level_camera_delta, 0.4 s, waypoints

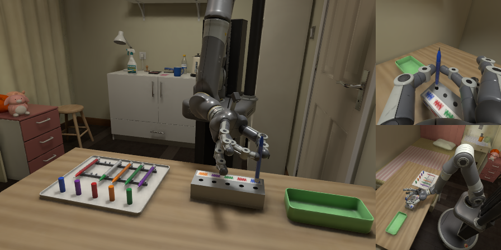R 180 263 574, 43 24 -87, -89 -1 -45, 7, tips 0 -18 176, 30 97 175, 0 13 178, -30 97 175. Camera 406, 1 32 95, 100 -2 0

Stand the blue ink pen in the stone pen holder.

R500516499502500501493t500505498i500500500m500492497r500500500
